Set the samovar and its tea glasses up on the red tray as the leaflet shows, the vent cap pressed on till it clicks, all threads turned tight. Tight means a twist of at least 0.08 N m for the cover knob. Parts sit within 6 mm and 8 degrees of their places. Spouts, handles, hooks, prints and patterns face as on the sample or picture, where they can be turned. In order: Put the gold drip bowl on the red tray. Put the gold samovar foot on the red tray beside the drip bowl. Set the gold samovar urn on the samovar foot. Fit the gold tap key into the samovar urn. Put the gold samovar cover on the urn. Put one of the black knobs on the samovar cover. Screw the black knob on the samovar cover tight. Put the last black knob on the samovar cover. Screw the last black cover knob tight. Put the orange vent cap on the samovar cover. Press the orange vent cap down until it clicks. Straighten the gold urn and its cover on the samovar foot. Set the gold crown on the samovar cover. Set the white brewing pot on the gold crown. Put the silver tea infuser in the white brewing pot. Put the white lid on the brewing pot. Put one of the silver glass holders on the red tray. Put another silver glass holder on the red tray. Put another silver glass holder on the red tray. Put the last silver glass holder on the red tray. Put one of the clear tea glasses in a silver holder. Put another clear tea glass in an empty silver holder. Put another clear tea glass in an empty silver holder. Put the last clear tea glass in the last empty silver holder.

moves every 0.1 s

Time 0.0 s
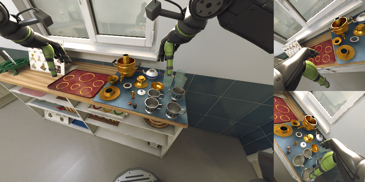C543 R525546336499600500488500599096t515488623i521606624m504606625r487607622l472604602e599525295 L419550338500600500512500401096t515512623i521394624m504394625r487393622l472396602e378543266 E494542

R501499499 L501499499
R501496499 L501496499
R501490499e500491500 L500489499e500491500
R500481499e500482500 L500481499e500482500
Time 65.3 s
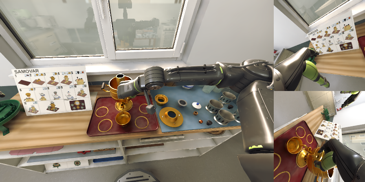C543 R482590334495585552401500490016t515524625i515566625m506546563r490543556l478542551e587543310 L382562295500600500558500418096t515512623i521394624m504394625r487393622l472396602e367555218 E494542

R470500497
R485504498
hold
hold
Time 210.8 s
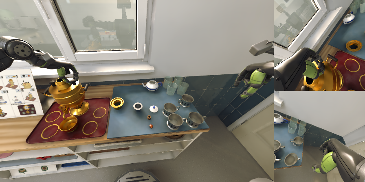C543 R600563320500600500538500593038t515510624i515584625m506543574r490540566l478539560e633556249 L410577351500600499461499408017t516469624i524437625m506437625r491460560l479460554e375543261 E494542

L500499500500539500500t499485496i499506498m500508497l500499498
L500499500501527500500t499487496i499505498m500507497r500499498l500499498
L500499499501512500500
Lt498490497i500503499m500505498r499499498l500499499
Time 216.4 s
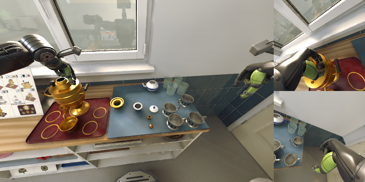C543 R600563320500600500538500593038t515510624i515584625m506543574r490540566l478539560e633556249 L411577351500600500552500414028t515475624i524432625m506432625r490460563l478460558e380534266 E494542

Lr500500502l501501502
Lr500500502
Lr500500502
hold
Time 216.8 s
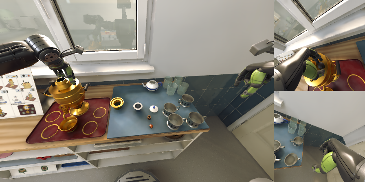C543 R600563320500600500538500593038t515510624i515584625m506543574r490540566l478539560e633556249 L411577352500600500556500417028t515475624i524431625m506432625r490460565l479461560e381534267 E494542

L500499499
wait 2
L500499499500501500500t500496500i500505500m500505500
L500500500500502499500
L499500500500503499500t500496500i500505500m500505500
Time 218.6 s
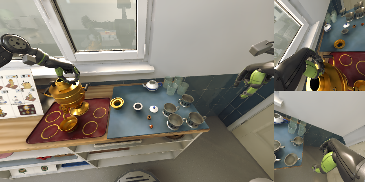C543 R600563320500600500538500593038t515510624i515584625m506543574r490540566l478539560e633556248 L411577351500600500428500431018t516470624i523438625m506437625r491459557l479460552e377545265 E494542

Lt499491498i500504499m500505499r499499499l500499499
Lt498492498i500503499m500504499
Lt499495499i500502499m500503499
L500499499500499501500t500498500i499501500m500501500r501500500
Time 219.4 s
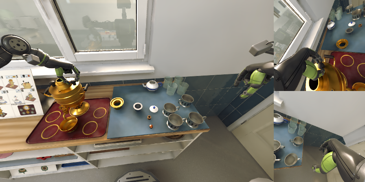C543 R600563320500600500538500593038t515510624i515584625m506543574r490540566l478539560e633556249 L410577351499600499440499420025t516473624i524434625m506433625r491458557l479459551e376545264 E494542

L500499499500460500500i500498500r500502502l500501502
L501499499501455500500r499501506l500502505
L501499500501454500500i500499500m500499500
L501499500500452500500r499501504
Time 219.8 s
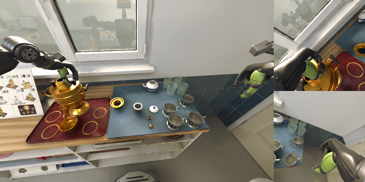C543 R600563320500600500538500593038t515510624i515584625m506543574r490540566l478539560e633556249 L411577351500600499502499400027t515474624i524432625m506432625r490460562l478461556e375542261 E494542

L501499500500450500500t500501500r500500502l500500502
L500499500500450500500r500500502e518484522
L500499500500467500500r500500502l501500502
L499499500500487501500r500500502
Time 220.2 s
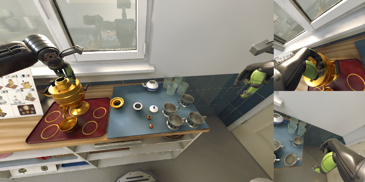C543 R600563320500600500538500593038t515510624i515584625m506543574r490540566l478539560e632556249 L411577351500600500556500417028t515475624i524432625m507432625r490460565l479461558e380536267 E494542

L499499499l500500502
L499499499500500500500l500500501
Lt500496500i500505500m500504500
L499500498500501499500
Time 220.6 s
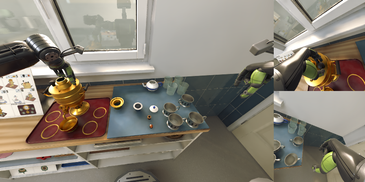C543 R600563320500600500538500593038t515510624i515584625m506543574r490540566l478539560e633556249 L411577352500600500556500417024t515473624i524434625m506434625r490460566l479461559e381536268 E494542

L499500498500502499500t500496500i500505500m500504500
L499500499500503500500t499500500i500501500m499500500
L500500499500506500500t500492498i499504499m500503499r500500499l500500499
L500499499500517500500t501485496i499507498m500506498r500500497l501500497
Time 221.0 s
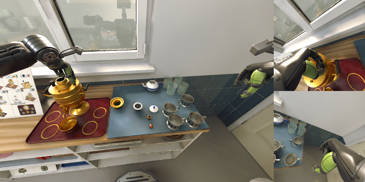C543 R600563320500600500538500593038t515510624i515584625m506543574r490540566l478539560e632556249 L411577351500600499549499413019t515470624i523437625m506435625r490460565l479461559e380536267 E494542

L499499499500530500500t502483495i499508497m500508497
L498499499500539499500t501483495i499510497m500509497r500500497l501499497
L498499499500544499500t501484495i499509497r500500497e489510485
L498499499500546499500r500500497l500500498
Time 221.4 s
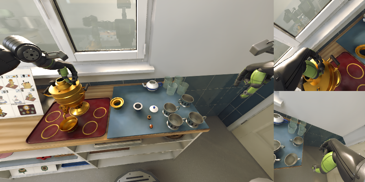C543 R600563320500600500538500593038t515510624i515584625m506543574r490540566l478539560e633556249 L411577351500600499493499400018t516470624i524438625m507436625r490460561l479460555e375541261 E494542

L499499499501547499500t500485496i499508498m499507498r500500497l500500498
L499499499501546499500t500487496i499507498m499506498l500500498
L499499500501541500500t500488496i499506498r500499497l500499498
L500499500500533500500t500489497m500505498l500499498
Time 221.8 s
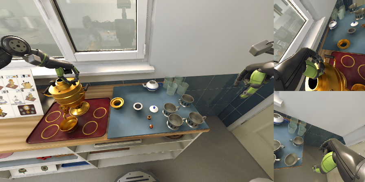C543 R600563320500600500538500593038t515510624i515584625m506543574r490540566l478539560e633556249 L411577351500600500435500424018t516470624i524438625m506436625r490460558l479460553e376546263 E494542

L500499499500518500500t500490497i499505498
Lr499499499l500499499
Li499505499
Lt500489497r500498499l500499499
Lt500493498i499504499m500503499r500499500
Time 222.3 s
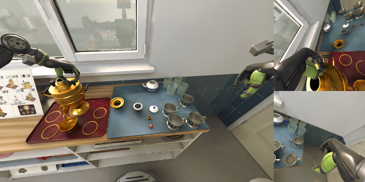C543 R600563320500600500538500593038t515510624i515584625m506543574r490540566l478539560e633556249 L411577351500600499428500431018t516470624i524438625m506436625r490458556l478458551e377546266 E494542

L500499500501499500500t500498500i500501500m500501500r500501500l500501500
L500498500501497500500t500502500i500499500m500499500l500501501
L499498499500493500500t500503500i500496500m500496500
L499499499500485500500e496494491
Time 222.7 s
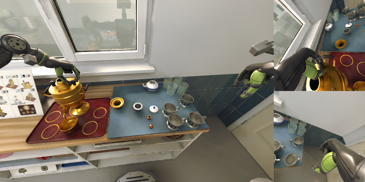C543 R600563320500600500538500593038t515510624i515584625m506543574r490540566l478539560e633556249 L410577351500600500434500425024t516473624i524435625m506434625r490459557l478459552e376546265 E494542

L500499499500471501500m500498500
L500499499500459501500t500501500i500499500r500500502l501500502
L501499499500455500500i500499500m500499500r500501506l501501504
L501499499501454500500t499501500i500498500l500501502
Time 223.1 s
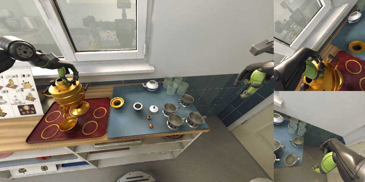C543 R600563320500600500538500593038t515510624i515584625m506543574r490540566l478539560e633556249 L411577351499600499486499401026t516474624i524433625m506432625r490460561l478460555e375542260 E494542

L501499500500452500500r500500503l501502503e508484508
L501499500500449500500r500500502l501502503
L500499500501451500500r500500502
L500499500501469500500r500500502
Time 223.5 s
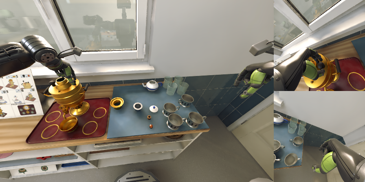C543 R600563320500600500538500593038t515510624i515584625m506543574r490540566l478539560e632556249 L411577351500600500552501415028t515474624i524432625m506432625r490460564l479462557e379536266 E494542

Lr500500502l500499501
hold
Ll500499501
L499500499t500496500i500505500m500505500l500500501
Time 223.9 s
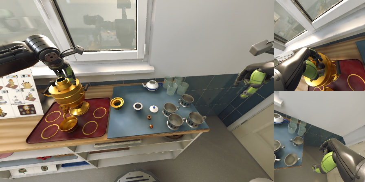C543 R600563320500600500538500593038t515510624i515584625m506543574r490540566l478539560e633556249 L411577352500600500556500417028t515474624i524432625m506432625r490460565l479461559e381536268 E494542

L500501499
L499501499499502500500t500496500i500505500m500505500
L499500499499503499500t500499500i499501500m500501500
L499500499500507499500t501492498i499503499m500503498r500499499l501499499
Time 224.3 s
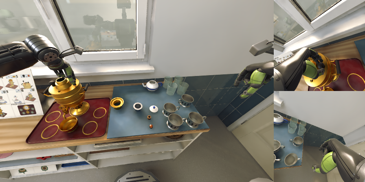C543 R600563320500600500538500593038t515510624i515584625m506543574r490540566l478539560e633556249 L411577352500600499553499415021t515471624i524436626m506435625r490460565l478461559e380536267 E494542

L500500499500518500500t501486496i499506498m500506497r500500497l501499497
L500500498500530500500i499506498e488508484
L499499499500540499500t500489497r500500497l500500498
L498499499500545499500t500489497i499506498m500506498r500500497l500500498
